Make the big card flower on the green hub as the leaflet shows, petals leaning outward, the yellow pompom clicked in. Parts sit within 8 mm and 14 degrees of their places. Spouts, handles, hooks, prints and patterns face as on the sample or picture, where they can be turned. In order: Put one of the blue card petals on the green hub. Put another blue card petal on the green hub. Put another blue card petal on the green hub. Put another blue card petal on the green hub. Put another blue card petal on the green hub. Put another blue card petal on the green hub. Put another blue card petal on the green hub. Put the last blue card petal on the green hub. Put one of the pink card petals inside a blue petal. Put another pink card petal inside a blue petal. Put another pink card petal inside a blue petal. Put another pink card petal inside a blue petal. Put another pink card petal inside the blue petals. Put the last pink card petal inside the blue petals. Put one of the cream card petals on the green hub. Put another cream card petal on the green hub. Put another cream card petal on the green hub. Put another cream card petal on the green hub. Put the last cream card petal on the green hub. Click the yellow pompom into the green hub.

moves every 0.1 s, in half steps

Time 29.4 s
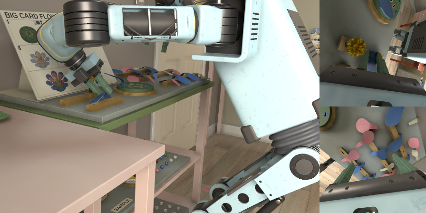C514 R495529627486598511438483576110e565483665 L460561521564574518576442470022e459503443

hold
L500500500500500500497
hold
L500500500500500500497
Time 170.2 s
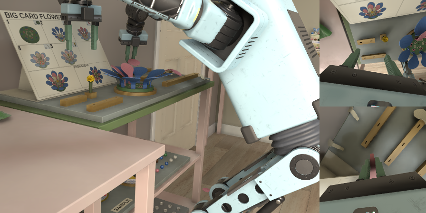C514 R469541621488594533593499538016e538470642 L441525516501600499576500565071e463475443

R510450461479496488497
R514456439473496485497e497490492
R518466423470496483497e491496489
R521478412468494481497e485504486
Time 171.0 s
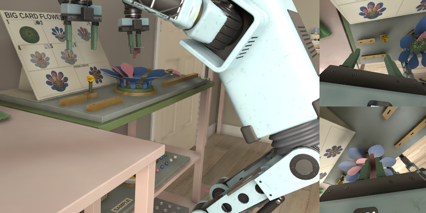C514 R476532589510599492589495546016e533472638 L441525516501600499576500565071e463475443

R521508408467496485500e477530488
R521512408467496485500e477536488
R521520414467494485500e479542490
R518526421469496487500
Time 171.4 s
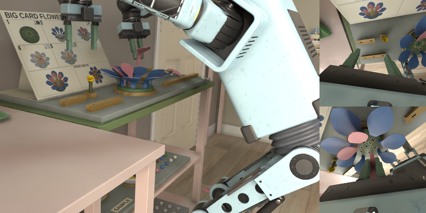C514 R481535567523591466586497551016e528480635 L441525516501600499576500565071e463475443

R517530435473496489500
R513534447475496489500
R510536465479498490500
R506536479483498492500
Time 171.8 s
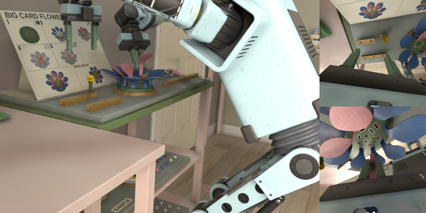C514 R484543557531582452585499553016e525491634 L441526516501600499576500565071e463475443

R503536490488500497500
R500534498
R500530500
R500522500
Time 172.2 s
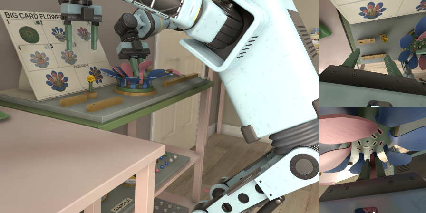C514 R484549556532580449585500553016e525498634 L441525516501600499576500565071e463475443

R500512500e498500498
R500506502e500496500
Re500498500
hold
hold
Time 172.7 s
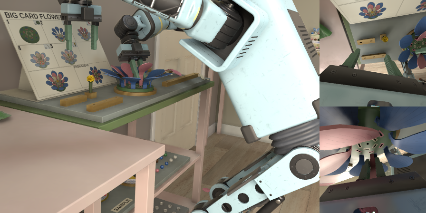C514 R484551556532580449585500553016e525498634 L441525516501600499576500565071e463475443

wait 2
R500502498
R498504498498500500500
R498506498
R500506500
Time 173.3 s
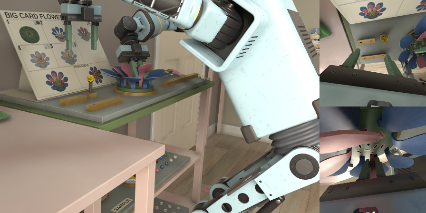C514 R484552556532579448585501553016e524499634 L441526516501600499576500565071e463475443

R500506500
R500508500
R500510500502500500500
R500510500
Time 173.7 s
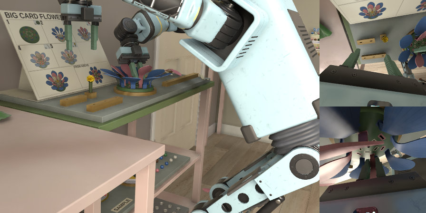C514 R484554556532580449585500553016e524500634 L441525516501600499576500565071e463475443

R500510500502500502500
R500512500504502502500
R500514500
R500514500
